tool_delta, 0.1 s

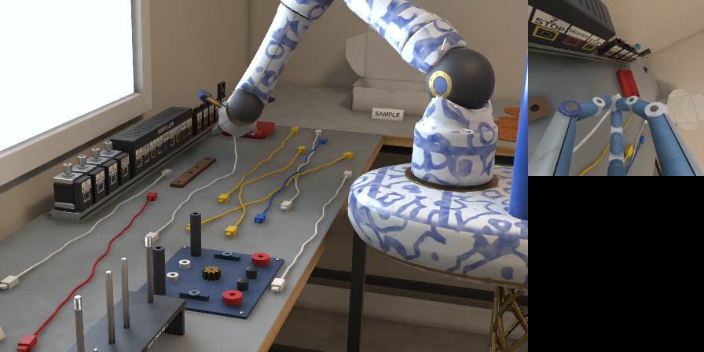R -67 445 1793, -15 38 91, 83 -45 32, 11, tips 0 -16 146, 8 4 143, -13 9 146. Base. Camera 527, 1 31 95, 100 -2 0

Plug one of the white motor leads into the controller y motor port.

R503496495506507496489t500505498i500500500m505494497
